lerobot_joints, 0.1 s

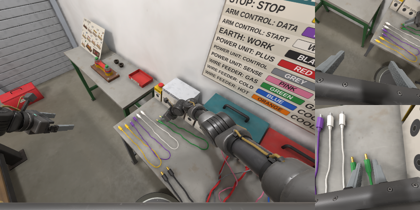R joints 47 -4 -32 18 -37 -26 3, 655 -44 29, 29 41 -86, 82 -58 0, 26. L joints 3 76 -4 127 -62 -16 92, 441 416 314, 51 -27 -82, -48 -88 0, 110. Torso joints 931. Base. Head 0 51. Camera 127 1 820, 62 0 -78, 0 -100 0
{"right_j1.pos": 47.5, "right_j2.pos": -3.6, "right_j3.pos": -31.8, "right_j4.pos": 18.1, "right_j5.pos": -36.5, "right_j6.pos": -25.6, "right_j7.pos": 2.5, "right_grip.pos": 24, "left_j1.pos": 2.7, "left_j2.pos": 75.8, "left_j3.pos": -4.0, "left_j4.pos": 127.3, "left_j5.pos": -61.9, "left_j6.pos": -15.8, "left_j7.pos": 91.5, "left_grip.pos": 100, "t1.pos": 930.5, "forward.pos": 0.0, "left.pos": 0.0, "turn_left.pos": 0.0, "pan.pos": -0.1, "tilt.pos": 51.4}

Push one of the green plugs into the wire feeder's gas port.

{"right_j1.pos": 48.9, "right_j2.pos": -6.4, "right_j3.pos": -21.9, "right_j4.pos": 9.5, "right_j5.pos": -31.2, "right_j6.pos": -26.2, "right_j7.pos": -10.5, "right_grip.pos": 24, "left_j1.pos": 2.7, "left_j2.pos": 75.9, "left_j3.pos": -3.9, "left_j4.pos": 127.3, "left_j5.pos": -61.9, "left_j6.pos": -15.7, "left_j7.pos": 91.6, "left_grip.pos": 100, "t1.pos": 930.2, "forward.pos": 0.0, "left.pos": 0.0, "turn_left.pos": 0.0, "pan.pos": -0.1, "tilt.pos": 51.3}
